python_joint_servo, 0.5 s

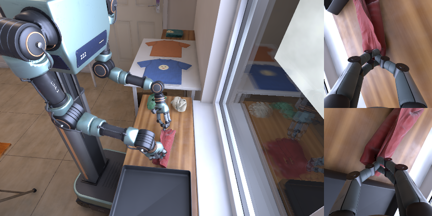R joints -5 -9 89 14 -75 -43, 418 -99 57, 16 37 -92, 75 56 35, 0, tips 0 -5 146, 12 5 149, -12 4 147. L joints -13 -8 94 20 -66 -32, 402 92 61, 28 -43 -86, -85 30 -43, 0, tips 0 1 144, 12 -4 148, -12 2 145. Torso joints 826. Base. Camera 550 -618 846, -17 73 -66, 97 24 1
right.servo_j([-0.095, -0.149, 1.553, 0.240, -1.305, -0.752])
right.gripper.move(0.000)
right.move_thumb(0.000, -0.005, 0.146)
right.move_index(0.012, 0.005, 0.149)
right.move_middle(-0.012, 0.004, 0.147)
left.servo_j([-0.228, -0.141, 1.648, 0.350, -1.153, -0.557])
left.gripper.move(0.000)
left.move_thumb(0.000, 0.001, 0.144)
left.move_index(0.012, -0.004, 0.148)
left.move_middle(-0.012, 0.002, 0.145)
torso.move(0.826)
base.move(0.000, 0.000, 0.000)

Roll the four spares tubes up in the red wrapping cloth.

right.servo_j([-0.157, -0.140, 1.532, 0.233, -1.197, -1.027])
right.move_thumb(0.000, 0.017, 0.133)
right.move_index(0.012, -0.015, 0.137)
right.move_middle(-0.012, -0.012, 0.138)
left.servo_j([-0.274, -0.134, 1.585, 0.376, -1.032, -0.826])
left.move_thumb(0.000, -0.016, 0.133)
left.move_index(0.012, 0.015, 0.138)
left.move_middle(-0.012, 0.013, 0.139)
